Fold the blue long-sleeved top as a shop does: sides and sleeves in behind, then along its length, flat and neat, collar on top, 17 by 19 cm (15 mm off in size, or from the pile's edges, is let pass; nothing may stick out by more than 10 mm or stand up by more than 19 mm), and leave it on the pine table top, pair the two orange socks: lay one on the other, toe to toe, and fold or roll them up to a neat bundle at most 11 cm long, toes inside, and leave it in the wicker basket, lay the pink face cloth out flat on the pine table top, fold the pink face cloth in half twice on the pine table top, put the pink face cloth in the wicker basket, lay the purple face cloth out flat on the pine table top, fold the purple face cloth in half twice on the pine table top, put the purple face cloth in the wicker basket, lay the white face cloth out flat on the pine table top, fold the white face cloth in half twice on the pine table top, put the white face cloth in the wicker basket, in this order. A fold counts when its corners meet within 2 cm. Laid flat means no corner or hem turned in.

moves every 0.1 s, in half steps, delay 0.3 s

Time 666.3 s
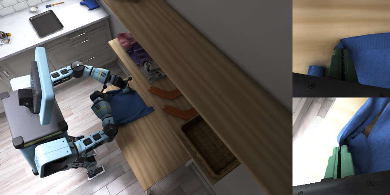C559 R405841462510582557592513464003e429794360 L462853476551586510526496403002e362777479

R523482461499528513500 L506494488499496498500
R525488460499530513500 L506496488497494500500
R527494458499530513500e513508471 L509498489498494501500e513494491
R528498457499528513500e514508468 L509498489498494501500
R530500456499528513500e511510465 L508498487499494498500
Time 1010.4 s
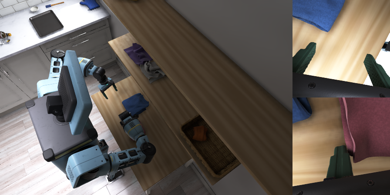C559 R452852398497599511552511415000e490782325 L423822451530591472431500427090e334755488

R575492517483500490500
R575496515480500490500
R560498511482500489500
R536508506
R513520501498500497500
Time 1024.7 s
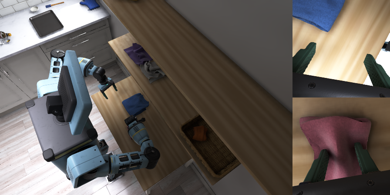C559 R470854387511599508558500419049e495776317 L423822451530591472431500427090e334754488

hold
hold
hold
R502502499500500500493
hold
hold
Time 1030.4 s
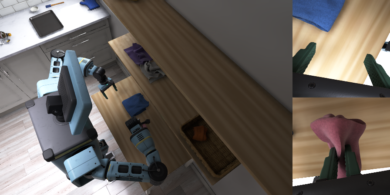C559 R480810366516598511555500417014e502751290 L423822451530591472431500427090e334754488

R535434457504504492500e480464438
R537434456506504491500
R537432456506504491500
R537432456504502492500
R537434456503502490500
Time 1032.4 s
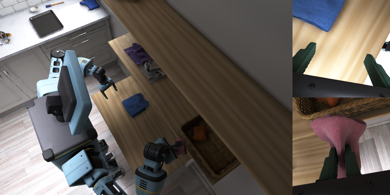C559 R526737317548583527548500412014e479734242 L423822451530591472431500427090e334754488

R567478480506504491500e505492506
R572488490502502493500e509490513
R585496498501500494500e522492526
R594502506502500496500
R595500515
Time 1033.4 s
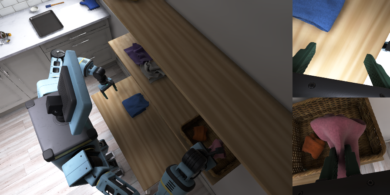C559 R569725311557576531548500412014e488729255 L423822451530591472431500427090e334754488

R539572526488502524500
R523568521487502527500
R509564516486502528500
R501560512484500526500
R499538506490500517500
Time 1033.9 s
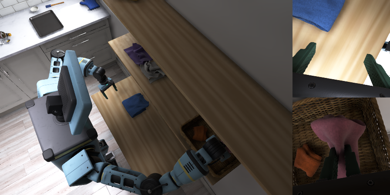C559 R585737319545586524547500412014e498726277 L423822451530591472431500427090e334754488

hold
hold
hold
hold
hold
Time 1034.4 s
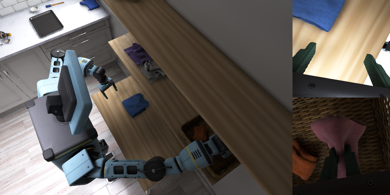C559 R586749322528595516547500412014e501724293 L423822451530591472431500427090e334754488

R493510508498502501500
R487518512498502504500
R490520510498500504500
R495518506498500504500e499502496
R498516501
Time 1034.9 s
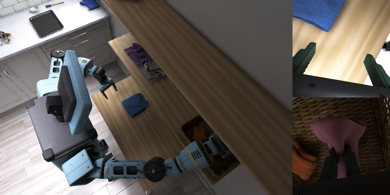C559 R585750322528595515547500412014e501725292 L423822451530591472431500427090e334754488

R502514493
R507512485500500503500
R510514480
R511514482
R511514482
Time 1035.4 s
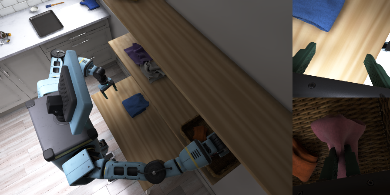C559 R584755323526596514547500412014e501727291 L423822451530591472431500427090e334755488

R510514480498502501500
R510516480
R508516484497500502500
R508516487
R504516495
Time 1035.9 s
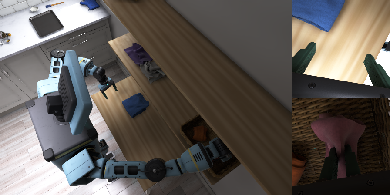C559 R587759318524596513547501412014e502728294 L423822451530591472431500427090e334755488

R500514500498502501500
R498514504
R496516508498500504500
hold
R500510503
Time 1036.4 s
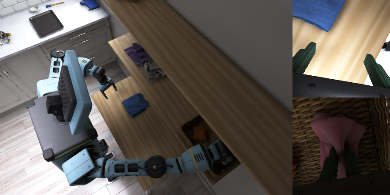C559 R588762316523597512547500412014e502728297 L423822451530591472431500427090e334755488

hold
hold
hold
hold
R501502502500502500500
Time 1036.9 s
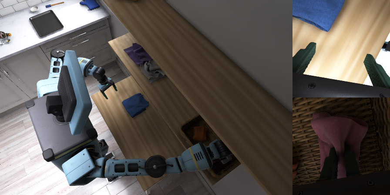C559 R587763316521597511547500412014e502729297 L423822451530591472431500427090e334755488

R500494503
R500490503502500499500
R500486503
R498484501
R497484502500500497500
R498484504
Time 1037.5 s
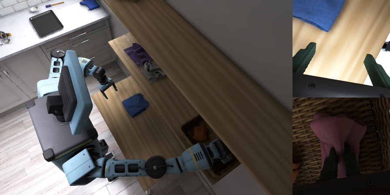C559 R587762317522597511547500412014e502728296 L423822451530591472431500427090e334755488

R498486501502502499500
R500490503
hold
hold
R500502500500500500500
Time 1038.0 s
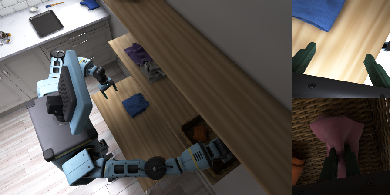C559 R586757317523596512546500411014e501727295 L423822451530591472431500427090e334754488

hold
hold
R500500500
R498500501500500500505
R496500505
R494502509500500500510
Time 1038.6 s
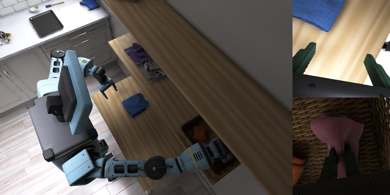C559 R586757317523596512547500412014e501726295 L423822451530591472431500427090e334755488

R494502509500500500503
R496500508
R496500505500500500507
R498502504500500500515
R498502501
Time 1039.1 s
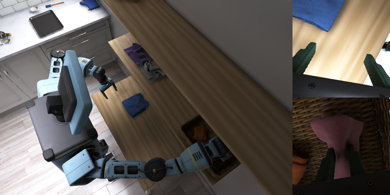C559 R585757319524596512547500412019e501727293 L423822451530591472431500427090e334755488

R500502503501500502509
R498502501
R498502504500500500508
hold
hold
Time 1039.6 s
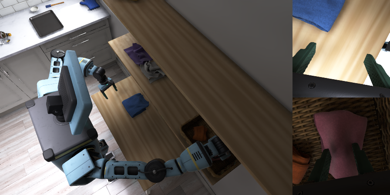C559 R585757320524596512547500412040e501728293 L423822451530591472431500427090e334755488

hold
R500506500494502499500
R499510498489502495500
R499512498488502494497
R500510497488504494500
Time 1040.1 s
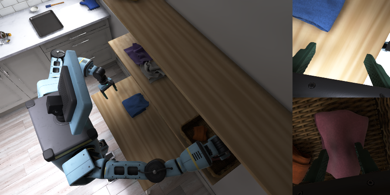C559 R585758320524596512546500411050e501728292 L423822451530591472431500427090e334755488

R502510499488504497497
R500510500488502497505
R498508501493502498500
R498506501500500500505
R498504504504500502500
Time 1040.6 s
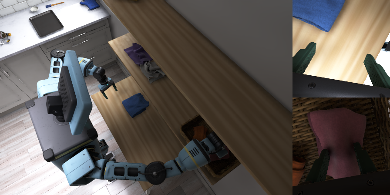C559 R585761320528596500543487411047e502730290 L423822451530591472431500427090e334755488

R496504505504500502505
R496506505
R498506504503498500504
R500504500504498502500
R504504495505498504503
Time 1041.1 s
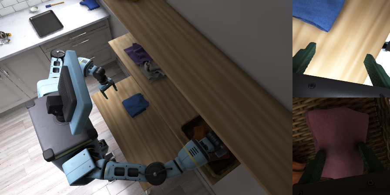C559 R584762321528596500543487411062e502731290 L423822451530591472431500427090e334755488

R504504495505498504500
R504504495505500504504
R504504495507498502500
R504504495507498502503
R504504495505498504500
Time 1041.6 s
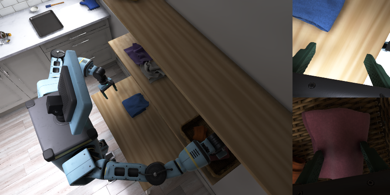C559 R584763320525597504545492411073e502731290 L423822451530591472431500427090e334755488

R502504496504498502500
R502504496503500500500
hold
hold
hold
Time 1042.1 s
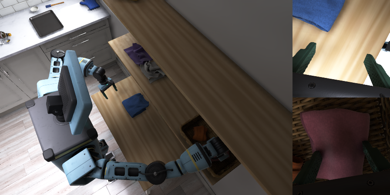C559 R585764319523597510547498411076e502731291 L423822451530591472431500427090e334755488

R505502494
R508502487
R508502484
R508502484500500497500
R508502484
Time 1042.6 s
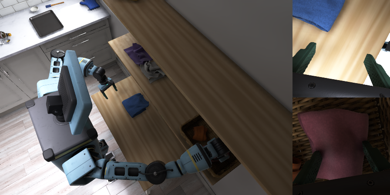C559 R586764318523597511546499411076e502731291 L423822451530591472431500427090e334755488

R508498484499500498490
R501482494495502496490
R492466506491502494490e495480486
R487456512491502494490
R487458512492502496469
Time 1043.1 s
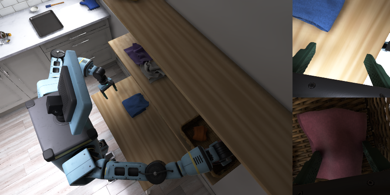C559 R587764314524597510546498411069e502731291 L423822451530591472431500427090e334755488

R485478511493502498500
R483494510494502499479
R482502506
R483504507497500500487
R481504509496500501500
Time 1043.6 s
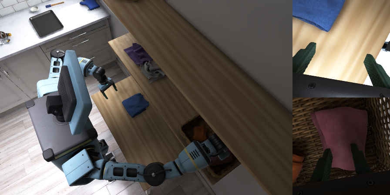C559 R584755317528596502544489411028e501727288 L423822451530591472431500427090e334754488

R481506509
R489514505498500501500
R497524502498500504493
R500528500
R501528502498500504500
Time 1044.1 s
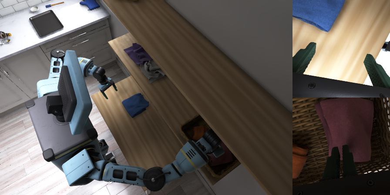C559 R579756319528596499543487411007e500728284 L423822451530591472431500427090e334754488

R500528500498500504500
R498526501
R498516501
hold
R500504500500500503500
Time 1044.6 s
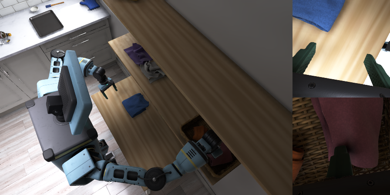C559 R579764319525597497544486411000e501731284 L423822451530591472431500427090e334755488

hold
hold
R496504505500500500500
R493504510
R492504513
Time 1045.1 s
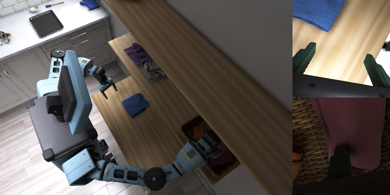C559 R579765319524597497544487411000e501732284 L423822451530591472431500427090e334755488

R492504516
R492504516
R491504514
R491504514
R491504514
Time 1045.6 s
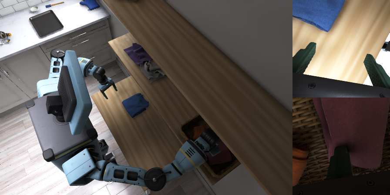C559 R577765322525597497544486411000e501732284 L423822451530591472431500427090e334755488

R492504516
R493504515
R492504516
R492504513
R494504509
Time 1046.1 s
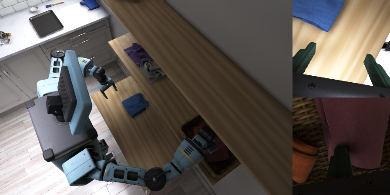C559 R575765326525597497543486411000e501732284 L423822451530591472431500427090e334755488

hold
hold
hold
R500490500501500502510
R502476499502498503500e499480508
R502468496504498505500
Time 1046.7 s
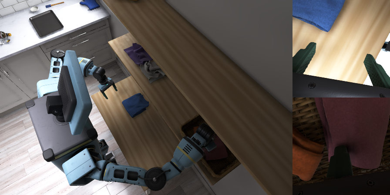C559 R573765328525597497544486411000e501732284 L423822451530591472431500427090e334755488

R502468493504500505516
R506482488502500503500
R510492483504498502518
R511498482504498502500
R510500480504500502518
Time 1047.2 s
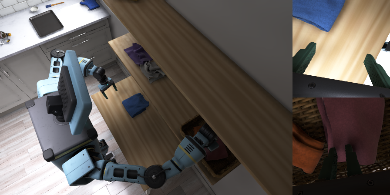C559 R574759327522598499544490411024e501729286 L423822451530591472431500427090e334754488

R509502481504500502500
R509502481504500502500
R507508490
R503514498501498502500
R500516500
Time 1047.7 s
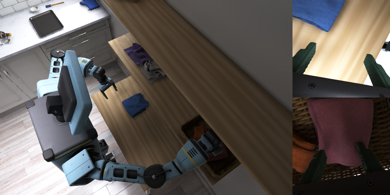C559 R576758322519598503546494411058e501728286 L423822451530591472431500427090e334754488

R500516500503500500500
R500516500
R500516500503500500500
R500516500
R500516500501500502500
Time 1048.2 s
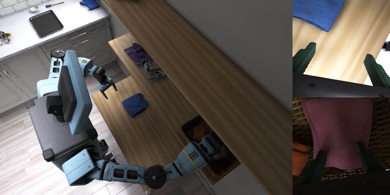C559 R577761321518598506546496411058e501730286 L423822451530591472431500427090e334754488

R500510500
hold
hold
R502506499500500500503
R503504498500500500507
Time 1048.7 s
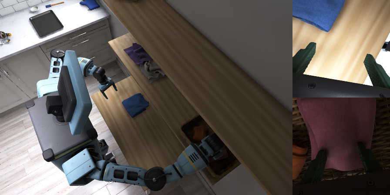C559 R577764320518598507546498411058e501732284 L423822451530591472431500427090e334754488

hold
R502504496500500500503
hold
R502504496498500501504
R504502495
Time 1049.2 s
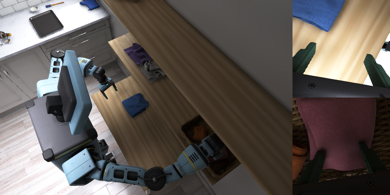C559 R577764320518598507546498411067e501732284 L423822451530591472431500427090e334754488

R505502496500500500503
R502502496499500498500
R502504496
hold
hold
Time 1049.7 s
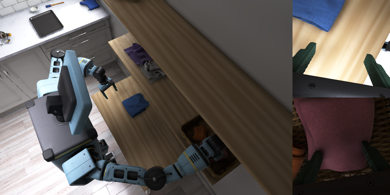C559 R578764319518598507546498411074e501732285 L423822451530591472431500427090e334754488

R502502499
hold
R502502499500500500496
R505504496
R508504494
R510504490500500500500
R512504486
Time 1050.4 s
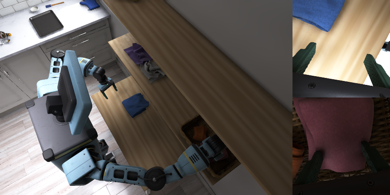C559 R578764319518598507546498411070e501732284 L423822451530591472431500427090e334754488

R514504482
R514502482
R514502482
R514502482
R514502482
